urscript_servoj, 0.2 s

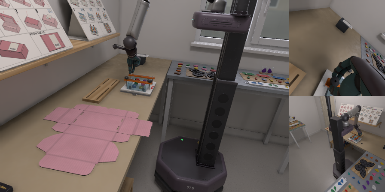R joints -5 85 13 79 108 -53 -17, 508 3 873, 0 0 -100, -2 -100 0, 18, tips 16 27 124, 24 60 125, 6 60 125, -10 43 56, -22 42 51. Torso joints 965. Base. Camera 188 1274 1294, 15 -90 -42, -98 -20 7
servoj([-0.0878, 1.4885, 0.2256, 1.3832, 1.8831, -0.9253, -0.3033])
rq_move(206)
set_thumb([0.016, 0.027, 0.124])
set_index([0.024, 0.060, 0.125])
set_middle([0.006, 0.060, 0.125])
set_ring([-0.010, 0.043, 0.056])
set_little([-0.022, 0.042, 0.051])
set_torso([0.965])
set_base([0.000, 0.000, 0.0000])

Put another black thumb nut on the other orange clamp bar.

rq_move(245)
set_thumb([0.018, 0.047, 0.118])
set_index([0.022, 0.050, 0.121])
set_middle([0.005, 0.052, 0.122])
set_little([-0.021, 0.042, 0.051])
set_base([0.000, 0.000, -0.0002])
